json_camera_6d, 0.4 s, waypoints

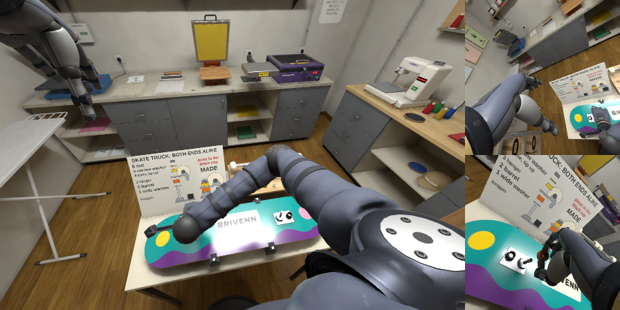R -149 256 637, 0 71 70, -17 -69 70, 10, tips 17 29 106, 18 63 108, 7 45 63, -10 42 56, -22 42 51. L -236 -97 278, 0 72 70, 46 62 -64, 96, tips 15 12 123, 21 -106 124, 4 -106 125, -13 -107 122, -28 -104 102. Base. Camera 1629, 0 -72 -70
{"right": {"position": [-0.149, 0.256, 0.637], "rotation": [-0.986, 0.114, -0.119, -0.165, -0.693, 0.702], "gripper": 0.010, "thumb": [0.017, 0.029, 0.106], "index": [0.018, 0.063, 0.108], "middle": [0.007, 0.045, 0.063], "ring": [-0.010, 0.042, 0.056], "little": [-0.022, 0.042, 0.051]}, "left": {"position": [-0.236, -0.097, 0.278], "rotation": [0.887, -0.323, 0.330, 0.462, 0.619, -0.636], "gripper": 0.096, "thumb": [0.015, 0.012, 0.123], "index": [0.021, -0.106, 0.124], "middle": [0.004, -0.106, 0.125], "ring": [-0.013, -0.107, 0.122], "little": [-0.028, -0.104, 0.102]}, "base": [0.000, 0.000, 0.000]}

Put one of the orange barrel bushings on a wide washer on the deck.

{"right": {"position": [-0.156, 0.260, 0.631], "rotation": [-0.985, 0.117, -0.124, -0.171, -0.690, 0.704], "gripper": 0.000, "thumb": [0.017, 0.032, 0.104], "index": [0.019, 0.058, 0.105], "middle": [0.007, 0.045, 0.063], "ring": [-0.010, 0.043, 0.056], "little": [-0.022, 0.041, 0.051]}, "left": {"position": [-0.234, -0.098, 0.278], "rotation": [0.887, -0.322, 0.331, 0.462, 0.619, -0.635], "gripper": 0.096, "thumb": [0.015, 0.012, 0.123], "index": [0.021, -0.106, 0.124], "middle": [0.004, -0.106, 0.125], "ring": [-0.013, -0.107, 0.122], "little": [-0.028, -0.104, 0.102]}, "base": [0.000, 0.000, 0.000]}
